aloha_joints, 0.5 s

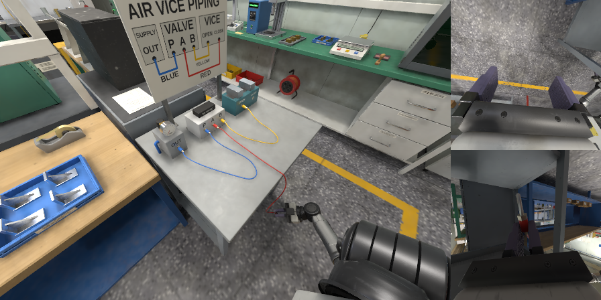R joints -30 9 42 82 92 -71 63, 186 -448 490, 71 48 -51, -62 77 -15, 12. L joints 100 68 -77 121 105 -107 56, 403 331 1032, 0 0 -100, 0 -100 0, 94. Torso joints 207. Base. Camera 213 -56 1352, 44 -47 -77, -73 -69 0
[1.751, 1.186, -1.346, 2.112, 1.840, -1.867, 0.975, 1.00, -0.517, 0.153, 0.725, 1.426, 1.607, -1.240, 1.099, 0.13, 0.207, 0.000, 0.000, 0.000]

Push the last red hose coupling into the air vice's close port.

[1.751, 1.185, -1.346, 2.112, 1.840, -1.867, 0.975, 1.00, -0.654, 0.231, 0.661, 1.671, 1.314, -1.179, 1.268, 0.00, 0.207, 0.000, 0.000, 0.000]
